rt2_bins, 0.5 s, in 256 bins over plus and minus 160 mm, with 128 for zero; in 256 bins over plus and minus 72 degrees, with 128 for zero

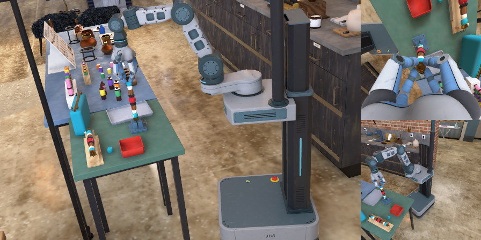R 605 46 267, 0 0 -100, 68 -74 0, 20, tips 0 -19 157, 20 0 157, 0 20 158, -20 0 158. Base. Camera 173 1872 1013, 10 -87 -47, -99 -5 -12

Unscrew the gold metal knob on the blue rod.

0 128 128 128 128 128 231 246 128 128 128 128 128 128 128 128 128 128 128 128 128 128 128
